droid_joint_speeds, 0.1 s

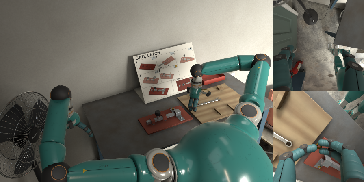R joints 133 91 -102 122 111 -78 -67, 415 -255 55, -6 7 -100, -52 85 9, 2, tips 0 -12 129, 12 7 131, -12 8 130. L joints 149 109 -96 106 -68 109 -60, 399 422 207, 0 0 -100, 0 -100 0, 126, tips 0 75 145, 12 -74 147, -12 -74 147. Torso joints 385. Base. Camera -406 544 942, 73 -40 -55, -51 -86 -7

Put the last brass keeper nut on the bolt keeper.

[0.07, -0.57, -0.03, -0.15, 0.07, 0.31, 0.84, 1.00, 0.000, 0.004, 0.013, 0.000, -0.013, -0.007, 0.000, 0.000, 0.000, -0.01, 0.00, -0.01, 0.01, 0.00, -0.01, 0.00, 0.00, 0.000, 0.000, 0.000, 0.000, 0.000, 0.000, 0.000, 0.000, 0.000, 0.003, 0.000, 0.000, 0.00]
